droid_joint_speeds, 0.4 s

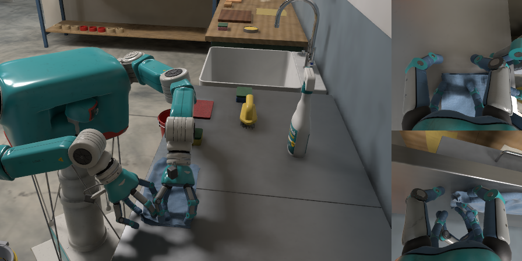R joints 87 30 -51 65 76 -71 -52, 661 -43 30, 39 42 -82, -26 91 33, 60, tips 0 -38 123, 34 0 122, 0 36 122, -35 0 122. L joints 103 22 -84 40 -77 51 -51, 719 8 27, 48 -39 -78, -9 -91 40, 67, tips 0 42 123, 41 0 122, 0 -39 122, -36 0 121. Torso joints 296. Camera 1265 -362 653, -68 53 -50, 60 80 2

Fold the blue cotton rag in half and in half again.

[0.03, 0.02, 0.02, 0.01, 0.02, -0.04, 0.00, 0.55, 0.000, 0.002, -0.001, -0.007, 0.000, 0.003, 0.000, -0.005, -0.001, 0.008, 0.000, 0.002, 0.00, -0.08, 0.04, -0.18, 0.04, 0.04, -0.12, 0.41, 0.000, -0.003, 0.003, -0.003, 0.000, 0.001, 0.000, -0.005, 0.001, -0.012, 0.000, 0.003, 0.000]
